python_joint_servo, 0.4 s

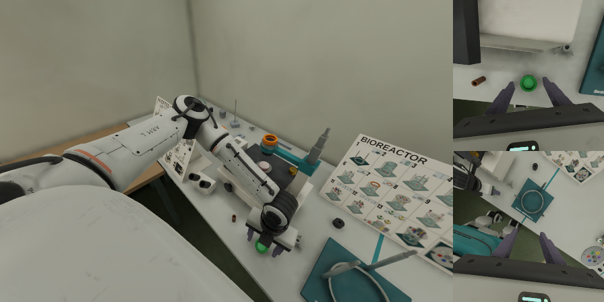R joints 124 62 -85 127 125 -106 56, 291 -240 1147, -1 1 -100, 26 -97 -1, 61. L joints 85 18 -118 108 76 -64 98, 346 50 784, 0 0 -100, 7 -100 0, 78. Torso joints 391. Base. Head 36 42. Camera 138 49 1366, 60 44 -67, 59 -81 0
right.servo_j([2.168, 1.084, -1.492, 2.217, 2.188, -1.858, 0.975])
right.gripper.move(0.061)
left.servo_j([1.483, 0.307, -2.056, 1.879, 1.319, -1.115, 1.718])
left.gripper.move(0.078)
torso.move(0.391)
base.move(0.000, 0.000, 0.000)
head.move(0.630, 0.734)

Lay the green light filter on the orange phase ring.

left.servo_j([1.478, 0.311, -2.059, 1.882, 1.302, -1.107, 1.725])
left.gripper.move(0.035)
